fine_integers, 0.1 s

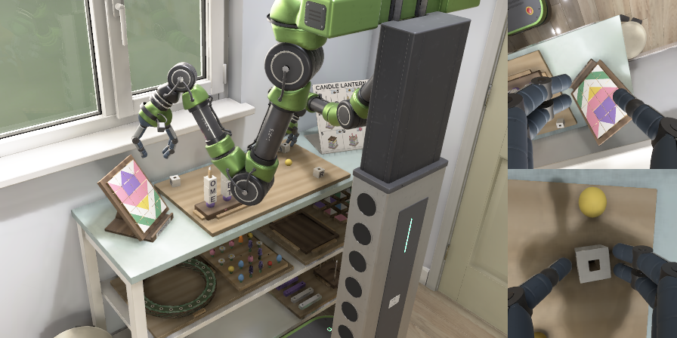R 656 -304 46, 28 -18 -94, 8 -97 21, 43, tips 0 -30 145, 12 29 146, -12 29 147. L 386 448 360, 6 4 -100, 39 92 6, 43, tips 0 30 146, 12 -30 146, -12 -29 146. Base. Camera -824 1084 1075, 67 -55 -49, -62 -78 3
65643,-30364,4556,29111,1638,4011,4252,0,-3042,14530,1151,2901,14638,-1152,2938,14677,38622,44831,35956,6155,30327,816,4261,0,3041,14566,1151,-2952,14637,-1152,-2908,14648,0,0,0

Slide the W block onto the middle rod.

65646,-30373,4290,29114,1634,4013,4234,0,-3017,14524,1151,2916,14630,-1151,2917,14670,38600,44847,35956,6155,30328,818,4281,0,3033,14571,1152,-2910,14630,-1151,-2842,14642,-4,-10,-4
